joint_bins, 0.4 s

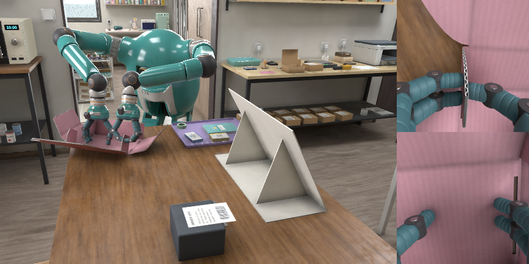R joints 127 45 -113 88 -81 57 -20, 575 -86 19, 14 -2 -99, -5 -100 1, 71, tips 0 -43 145, 12 44 147, -12 46 145. L joints 110 44 -80 83 -110 72 -24, 650 66 56, 38 -1 -93, -3 -100 0, 0, tips 0 9 129, 12 -6 130, -12 -6 131. Torso joints 373. Base. Camera 1648 544 545, -91 -18 -38, -20 98 2

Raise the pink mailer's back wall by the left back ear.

136 132 118 151 95 116 163 146 128 128 128 128 128 128 128 128 128 122 142 123 175 99 128 167 0 128 128 128 128 128 128 128 128 128 128 128 128 128
